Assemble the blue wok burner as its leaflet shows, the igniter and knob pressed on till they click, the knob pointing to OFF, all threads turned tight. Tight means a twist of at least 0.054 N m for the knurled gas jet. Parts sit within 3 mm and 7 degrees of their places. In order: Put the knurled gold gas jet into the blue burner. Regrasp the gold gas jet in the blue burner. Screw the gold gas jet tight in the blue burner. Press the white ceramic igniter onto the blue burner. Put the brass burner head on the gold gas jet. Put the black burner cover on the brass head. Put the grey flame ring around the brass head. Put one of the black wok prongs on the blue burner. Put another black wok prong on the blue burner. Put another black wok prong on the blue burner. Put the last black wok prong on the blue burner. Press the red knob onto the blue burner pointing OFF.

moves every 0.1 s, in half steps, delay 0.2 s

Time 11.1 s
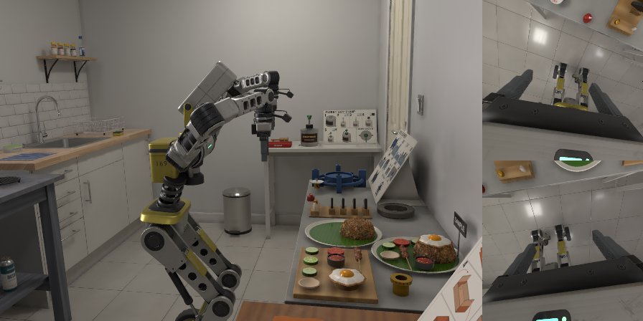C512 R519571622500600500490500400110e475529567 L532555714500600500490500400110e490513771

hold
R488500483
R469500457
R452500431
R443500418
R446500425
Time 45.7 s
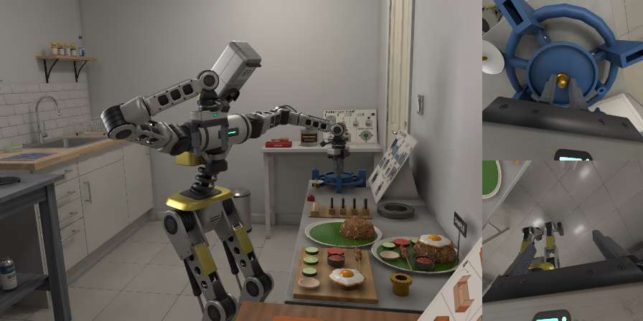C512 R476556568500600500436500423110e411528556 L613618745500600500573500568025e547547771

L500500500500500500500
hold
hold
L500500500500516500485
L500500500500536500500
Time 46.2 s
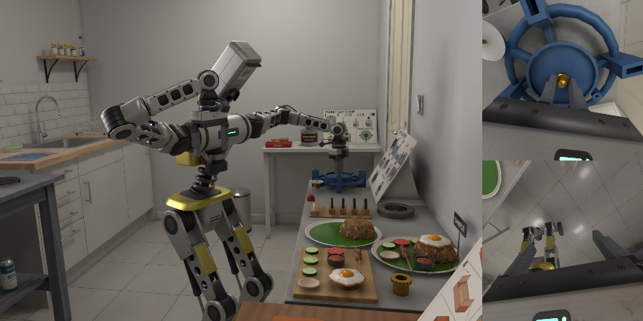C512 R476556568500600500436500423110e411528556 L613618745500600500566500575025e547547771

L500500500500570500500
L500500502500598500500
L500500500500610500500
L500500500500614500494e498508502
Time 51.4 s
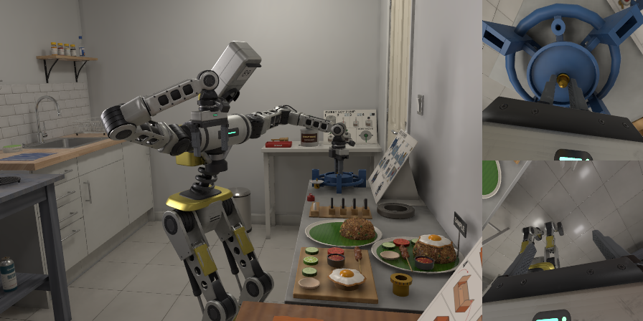C512 R476556568500600500436500423110e411528556 L613619745500600500537500407025e547546771

L500500500500496500500
hold
hold
L500500500500516500485
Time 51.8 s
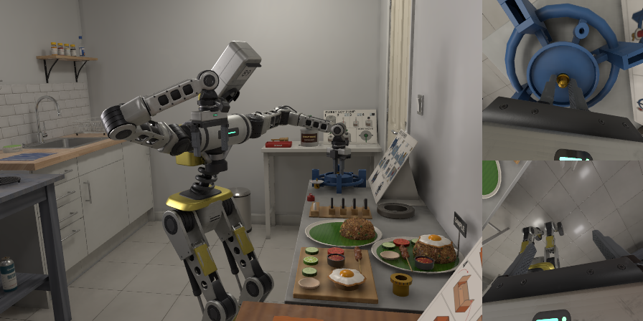C512 R476556568500600500436500423110e411528556 L613619745500600500563500422025e547547771

L500500500500538500500
L498500500500570500500
L498500500500600500500
L498500500502612500494
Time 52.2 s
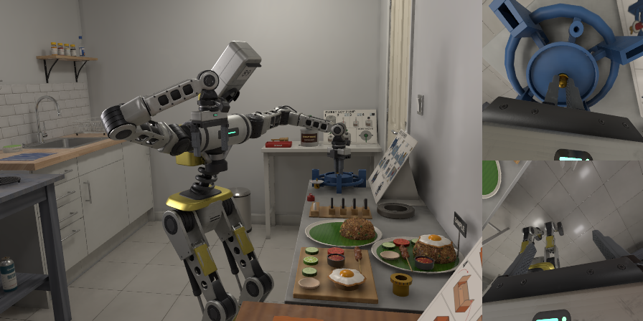C512 R476556568500600500436500423110e411528556 L613619745500600500552500414015e547547771

L498500500502616500504
L498500502500616500500
L498500502500616502500e502506500
L498500502502616500500
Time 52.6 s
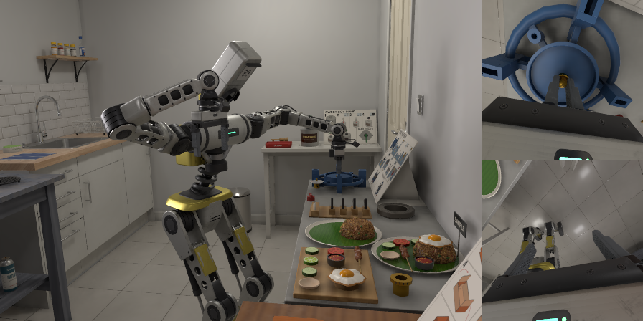C512 R476556568500600500436500423110e411528556 L613619745500600500485500401015e547547771

L498500502502616500500
L498500502502614500500
L500500502502614500500
L500500502502616500500
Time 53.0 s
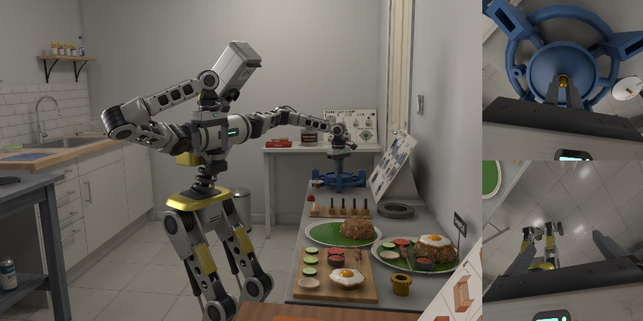C512 R476556568500600500436500423110e411528556 L613619745500600499409500459015e547547771

L500500502502616500500e498506502
L500500502500616500500
L498500498500610500500
L498500500500572500500
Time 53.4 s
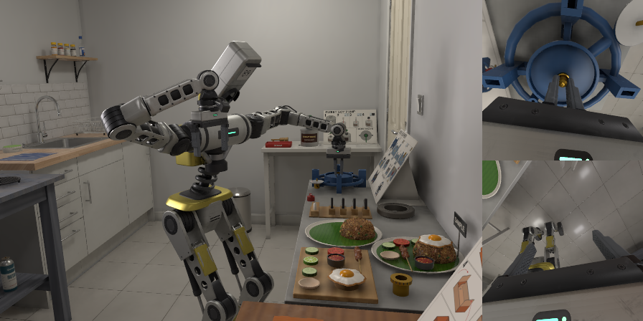C512 R476556568500600500436500423110e411528556 L613619745500600500406500533015e547547771

L498500500500532500500
hold
hold
L500500500500514502500
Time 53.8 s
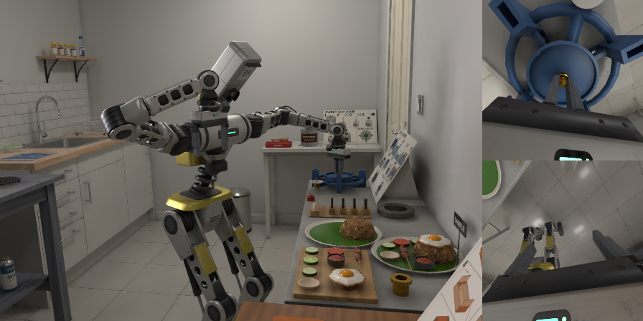C512 R476556568500600500436500423110e411528556 L613619745500600500446500584015e547547771

L500500500500526502500
L500500502500522500500
L500500502500514498500
hold
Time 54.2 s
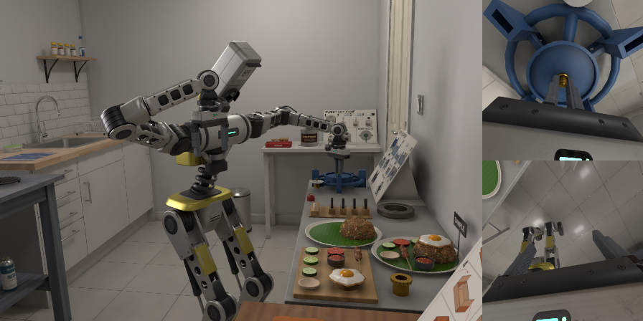C512 R476556568500600500436500423110e411528556 L613619745499600500454500589015e547548771

hold
L498500500500500500516
hold
L500500500
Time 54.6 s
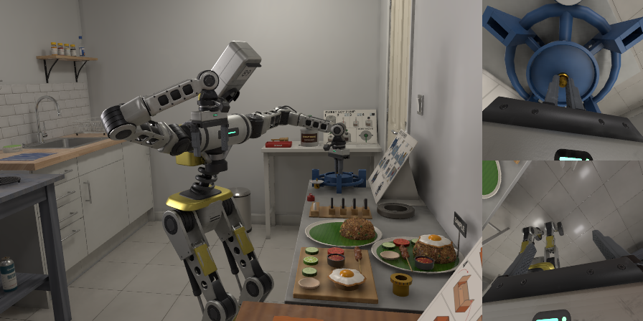C512 R476556568500600500436500423110e411528556 L613619745500600500460500592015e547547771

hold
L502498498
L500482500
L497466494
L486458467500494500500
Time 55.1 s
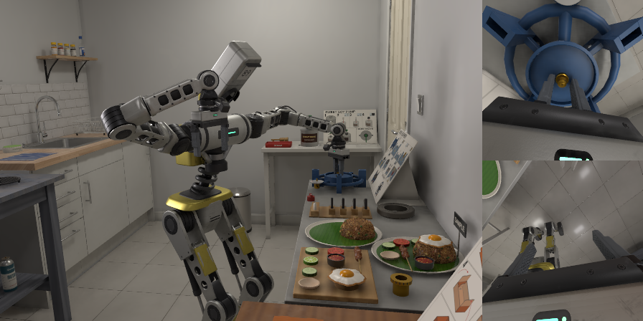C512 R476556568500600500436500423110e411528556 L613619745500600500460500592031e547547771

L473458437500486502500
L460470410500480502500
L452482393500476500500
L449494387500474500500
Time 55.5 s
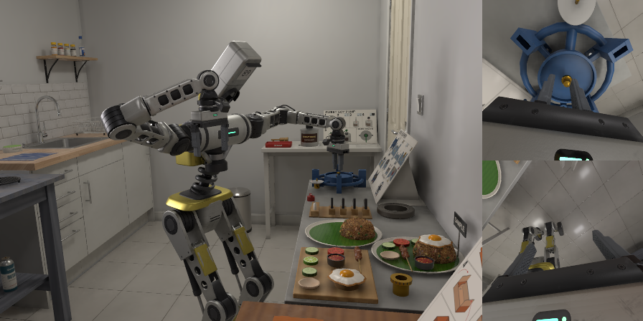C512 R476556568500600500436500423110e411528556 L611611740500600500457501590031e546547772

L447500385500474502500
L447504383500476502500
L449506383498474500500
L449506385498474500500
